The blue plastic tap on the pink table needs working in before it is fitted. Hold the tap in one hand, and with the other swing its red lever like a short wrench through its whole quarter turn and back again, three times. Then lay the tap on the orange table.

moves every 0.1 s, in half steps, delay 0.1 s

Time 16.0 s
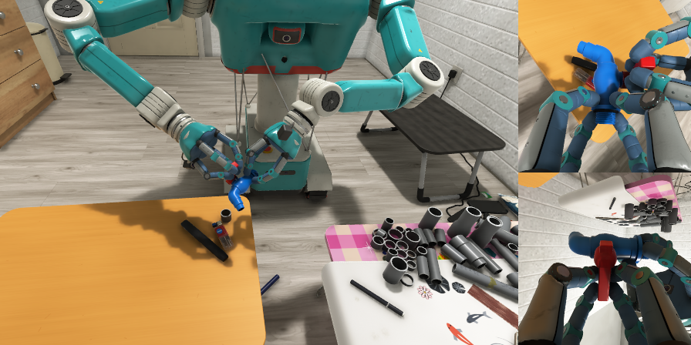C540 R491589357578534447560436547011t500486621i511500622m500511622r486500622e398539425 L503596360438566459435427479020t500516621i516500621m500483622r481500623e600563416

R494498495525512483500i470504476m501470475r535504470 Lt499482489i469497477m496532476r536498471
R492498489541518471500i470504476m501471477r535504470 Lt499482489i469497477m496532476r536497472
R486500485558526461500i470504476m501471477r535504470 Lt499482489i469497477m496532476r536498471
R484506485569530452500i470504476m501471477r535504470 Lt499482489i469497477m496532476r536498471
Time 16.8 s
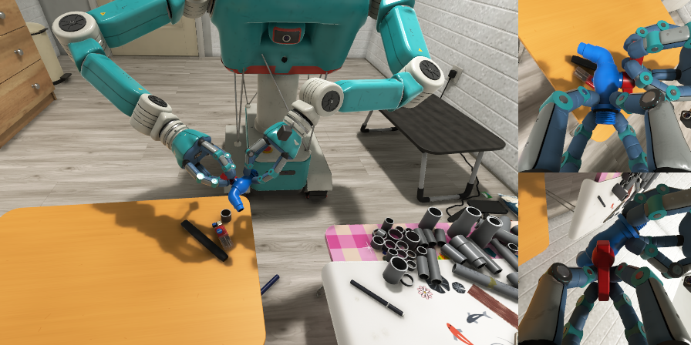C540 R488591354578534447522407472012t500486621i511500622m500511622r486500622e397548429 L503596360438567460435427479020t500516621i516500622m500483622r481500623e600562415

R490514497569532452500i470504476m501471477r535504470 Lt499482490i470497478m496532476r536497472
R493510500557526462500i470504476m501471478r535504471 Lt499482490i470497478m496532476r536497472
R497506502539516473500i469504475m501471478r535504470 Lt499482490i470497478m496532476r536497471
R498502501519508485500i470504475m501471478r535504470 Lt499482490i470497478m496532476r536497471
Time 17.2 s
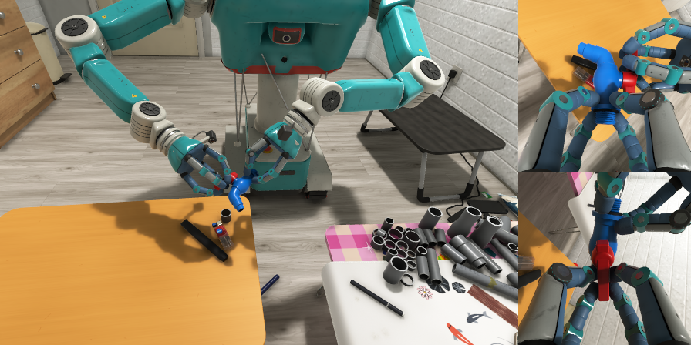C540 R486595353578535447482432429012t500486621i511500622m500511622r486500622e398549430 L503595360438567460435427479020t500516621i516500622m500483622r481500623e600562415

Ri469504475m501471478r535504470 Lt499482490i470497478m496532476r536497471
Ri470504475m501471478r535504470 Lt499482490i470497478m496532476r536497471
Ri470505475m501471478r535504470 Lt499482490i470497478m496532476r536497471
R500494500498500501500i470505475m501471478r535504470 Lt499482490i470497478m496532476r536497471
R500492500487494510500i470505476m502471478r535504470 Lt499482490i470497479m496532476r536497471
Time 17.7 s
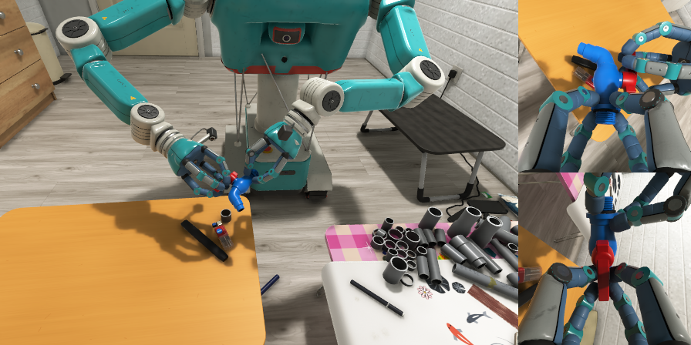C540 R485596353578534447476439424012t500486621i511500621m500511622r486500622e398550430 L503595360438567460435427479020t500517621i516500622m500483622r481500623e600562415

R503488500472488519500i470505476m502471478r535504470 Lt499482489i470497478m496532475r536497470
R504484499456482528500i470505477m502471478r535504470 Lt499483490i470497478m496532475r536497470
R506480501442476539500t500519488i470505476m502471478r535504470e500502500 Lt499483490i470497479m496532476r536497471
R508478504432470546500i470505476m502471478r535504470e500498500 Lt499483490i470497479m496532476r536497471
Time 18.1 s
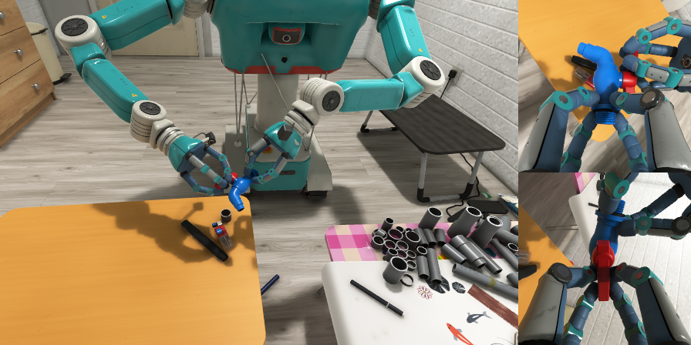C540 R486594353578534447495420440012t500486621i511500622m500511622r486500622e398549430 L503596360438567460435427479020t500516621i516500622m500483622r481500623e600562416

R510478507425468550500i470505476m502471478r535504470 Lt499483490i471497478m496532475r536497470
R512480509422468552500i470505476m502471478r535504470 Lt499483490i471497478m495532475r536497470
R513486510423468554500i470505476m502471478r535505470 Lt499483490i471497479m495532475r536497470
R512488513426468551500i470505477m502471478r535505470 Lt499483490i471497479m495532475r536497470
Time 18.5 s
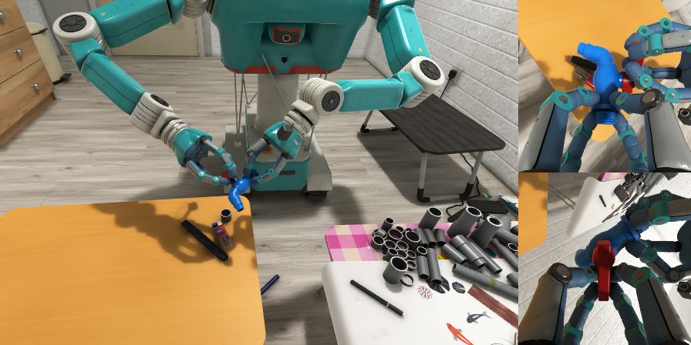C540 R489590354578534447537407495011t500486621i511500622m500511622r486500622e397548429 L503596360438567460435427479020t500517621i516500622m500483622r481500623e600562416

R511490514429470546500t500518489i470505477m502472478r535505470 Lt499483490i471497479m495532475r536497470
R508494511445476537500i470505477m502472478r535505470 Lt499483490i471497479m495532475r536497470
R504496509462484526500i470505476m502472478r535505470 Lt499483490i471497479m495532475r536497470
R501496504478492514500i470505476m502472478r535505470 Lt499483490i471497479m495532475r536497469
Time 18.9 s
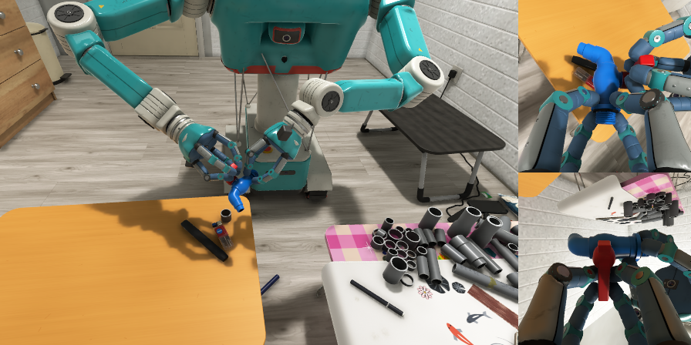C540 R491589357578534448559431543011t500486621i511500622m500511622r486500622e398542427 L503596360438567459435427479020t500516621i516500622m500483622r481500623e600562416

Ri470505476m502469474r535505470 Lt499483491i471497480m495533475r536497470
Ri470505476m502469474r535505469 Lt499483491i471497480m495533475r536497471
Ri470505476m502469474r535505469 L501496502t499483491i471497480m495533475r536497471
R500498500500500500500i470506476m502469475r535505469 Lt499483491i471497480m495533475r536497470
R498498497512506493500i470506476m502469475r535505469 Lt499483491i472497480m495533475r536497470
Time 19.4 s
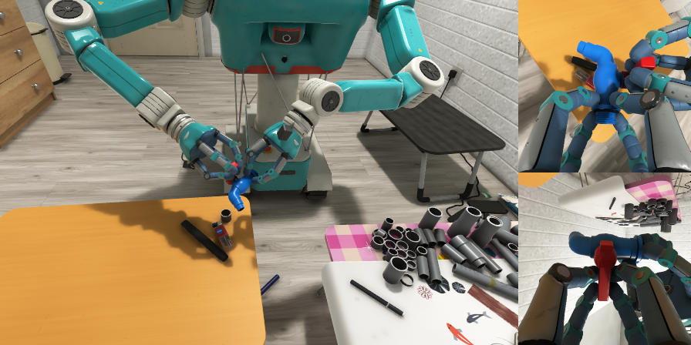C540 R491589357578534448560436548011t500486621i511500622m500511622r486500622e398540426 L503596360438566459435427479020t500516621i516500622m500483622r481500623e600563416

R494498495525512483500i470506476m502470476r535505469 Lt499483490i472497480m495533474r536497470
R490498490541518471500i470506476m502472478r535505469 Lt499483490i472497480m495533474r536497470
R488500487557526459500i470506476m502472478r535505470 Lt499483490i472497480m495532475r536497471
R485504486569530452500i470506476m502472478r535505470 Lt499483490i472497480m495532476r536497471
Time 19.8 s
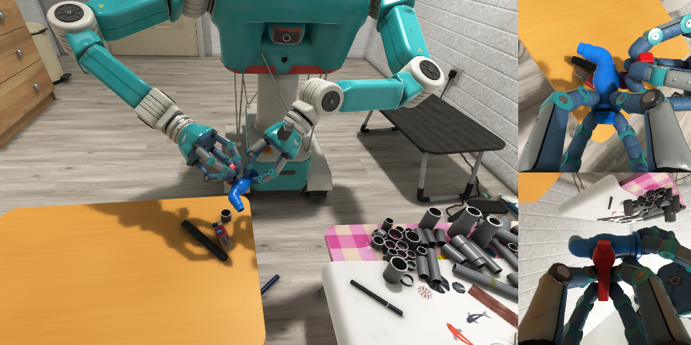C540 R491589356578535448555422530011t500486621i511500622m500511622r486500622e398543427 L503596360438567459435427479020t500517621i516500622m500484622r481500623e600562416

R485506486574532449500i470506476m502472478r535505470 Lt499483490i472497480m495532475r536497470
R484510489577534446500i470506476m502472478r535505470 Lt499483490i472497480m495533475r536497470
R487512492580536447500i470506476m502472478r535505470 Lt499483490i472497480m495532475r536497470
R489514496578534448500i470506476m502472478r535505470 Lt499483490i472497480m495532475r535497471
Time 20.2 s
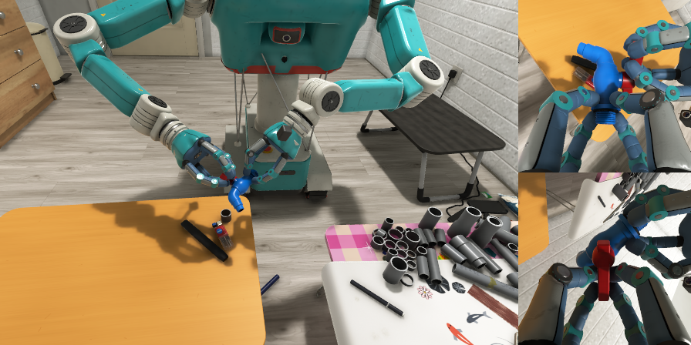C540 R488591354578534448523407473011t500486621i511500622m500511622r486500622e397548429 L503596360438567460435427479020t500517621i516500622m500484622r481500623e600562416

R492514499571530451500i470506476m502472479r534505470 Lt499483491i472497481m495533475r535497471
R494510502555524460500i470506475m502472479r534505470 Lt499483491i472497481m495533475r535497471
R497504502538518474500t501517489i469506475m502472479r534505470 Lt499483491i472497481m495532475r535497471
R498500501519510485500i469506474m502472478r534505470 Lt499483491i472497481m495533475r535497471
